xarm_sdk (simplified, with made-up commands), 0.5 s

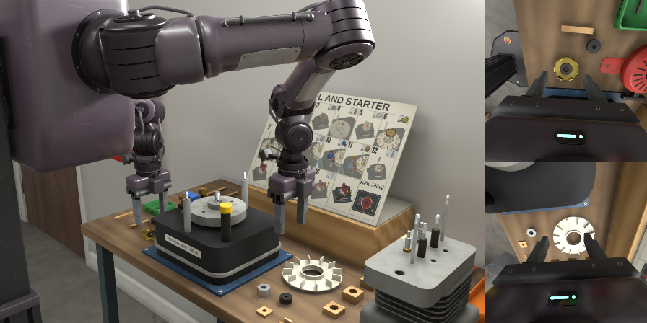R 477 -183 127, 0 0 -100, 100 -1 0, 66. L 370 205 60, 0 0 -100, 100 -1 0, 68. Base. Camera -332 -818 598, 68 66 -30, 70 -72 0
right.set_servo_cartesian([477.3, -183.4, 127.0, -179.8, -0.1, 89.5])
right.set_gripper_position(514)
left.set_servo_cartesian([369.6, 204.7, 60.0, 179.9, 0.1, 89.3])
left.set_gripper_position(527)
base.move(0.0, 0.0, 0.0)

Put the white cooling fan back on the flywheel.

right.set_servo_cartesian([496.1, -237.0, 69.5, -179.9, -0.1, 89.5])
left.set_servo_cartesian([369.9, 204.2, 59.7, 179.9, 0.2, 89.3])
base.move(0.0, -0.1, 0.0)
